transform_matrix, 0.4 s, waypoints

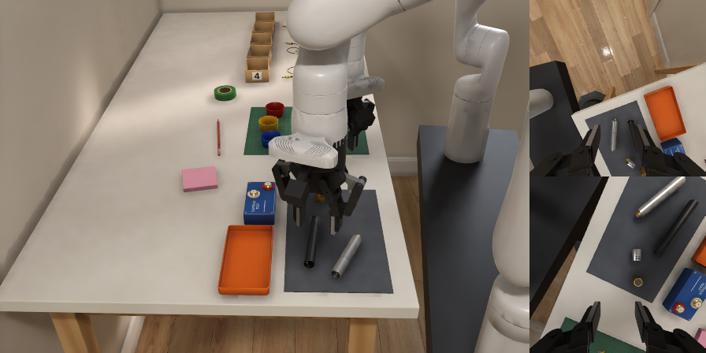R 352 -39 128, 0 0 -100, 83 56 0, 46. L 362 281 197, 0 0 -100, 97 -24 0, 46. Camera 294 931 730, 18 -80 -58, -98 -19 -4
right matrix: -0.565 0.825 0.004 0.352 0.825 0.565 -0.002 -0.039 -0.004 0.002 -1.000 0.128; gripper: 0.046
left matrix: 0.236 0.972 -0.002 0.362 0.972 -0.236 0.004 0.281 0.004 -0.003 -1.000 0.197; gripper: 0.046

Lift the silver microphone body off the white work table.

right matrix: -0.566 0.825 0.004 0.352 0.825 0.566 -0.002 -0.039 -0.004 0.002 -1.000 0.128
left matrix: 0.651 0.759 -0.002 0.351 0.759 -0.651 -0.001 0.255 -0.002 -0.001 -1.000 0.176
